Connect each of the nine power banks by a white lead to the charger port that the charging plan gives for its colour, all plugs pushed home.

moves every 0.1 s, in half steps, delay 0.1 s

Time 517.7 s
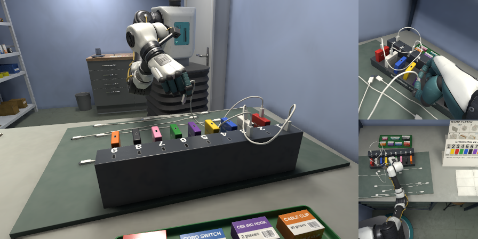C523 R503543394541591506540488409000t518536606i518559608m507545563r490543556l478542551e455549476

R538494438524516468500
R525510452519514477500
R513522472510508488500
R507524487
R503516494
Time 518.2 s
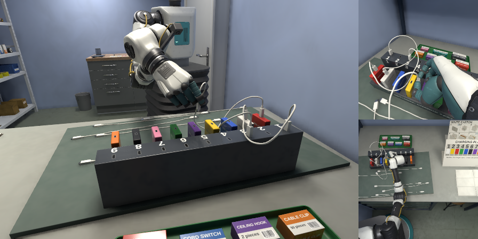C523 R510545383558580515530496405000t518536607i518559608m507545563r490543556l478542551e459543471

hold
R500500502498502500500
hold
hold
hold
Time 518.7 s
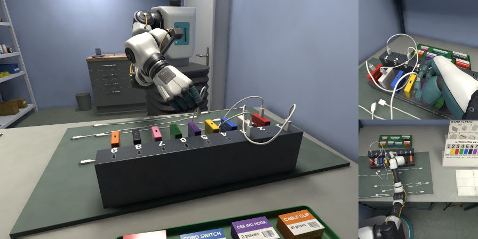C523 R510547383558580513529495404000t518536606i518559608m507545563r490543556l478542551e459543471

hold
hold
R501496504
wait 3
R514500501501500496500
R529504497500500492500
R542508496498502487500
R545512496499502486500
R531514498
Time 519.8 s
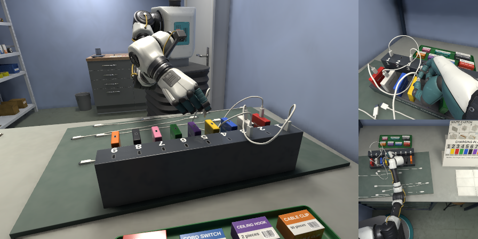C523 R516548382563577513528493404000t518536606i518559608m507545563r490543556l478542551e462544472

R514512501
R502506502
R501504504
hold
R502498502
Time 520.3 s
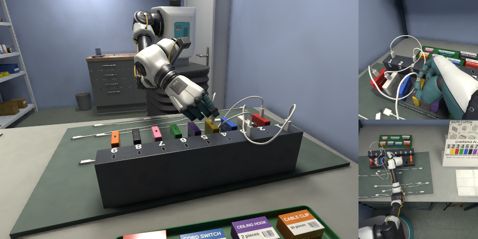C523 R519551381565575513528492404000t518536606i518559608m507545563r490543556l478542551e463545473

hold
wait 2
R500498502
R500502502
R502502502
R501502504
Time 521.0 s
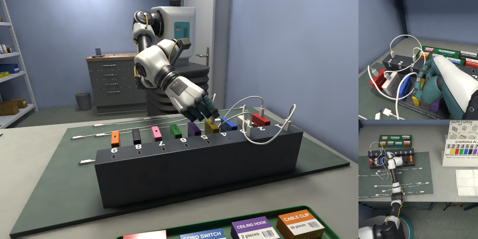C523 R519552381565575513528492404000t518536606i518559608m507545563r490543556l478542551e463545473

R501500504
hold
R502502502
R502504502
hold
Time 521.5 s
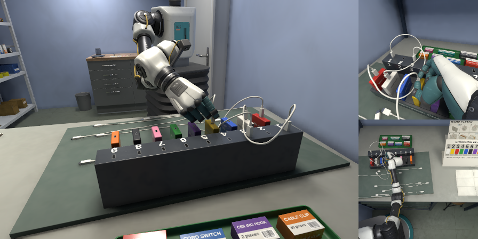C523 R519552381565575512527492404000t518536606i518559608m507545563r490543556l478542551e463545473

hold
hold
R501506504
hold
hold
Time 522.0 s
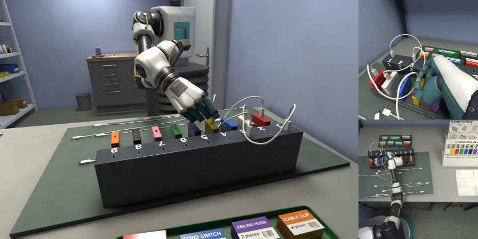C523 R519552381565575512527492404000t518536606i518559608m507545563r490543556l478542551e463545473

R502508502
Rt503523482i505479486
R501508504
hold
hold
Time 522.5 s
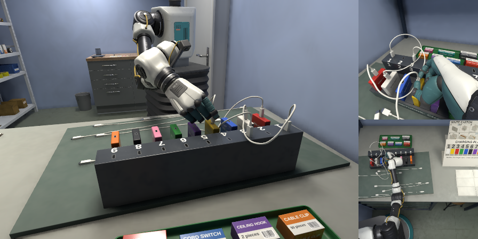C523 R519553381565575512527492404000t520537606i518559608m507545563r490543556l478542551e463545473

hold
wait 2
Rt500522484i505478485
hold
R501506504
hold
